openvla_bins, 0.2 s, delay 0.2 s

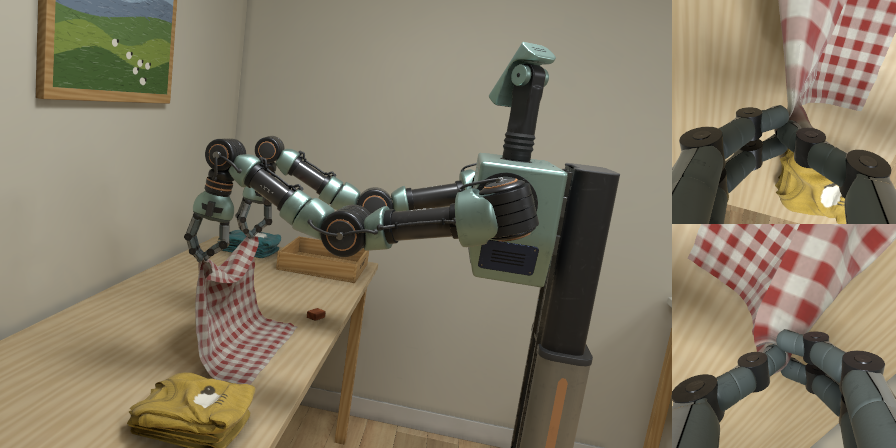R -234 23 1722, -25 94 22, -87 -12 -48, 0, tips 0 -7 143, 12 3 145, -12 4 144. L -298 70 1416, -25 94 21, 96 26 -1, 0, tips 0 4 142, 12 -5 145, -12 -4 144. Base. Camera 646, 12 -97 -19

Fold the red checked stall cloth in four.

128 128 129 128 128 128 0 128 128 128 128 128 128 128 128 128 128 128 128 128 128 128 0 128 128 128 128 128 128 128 128 128 138 144 119
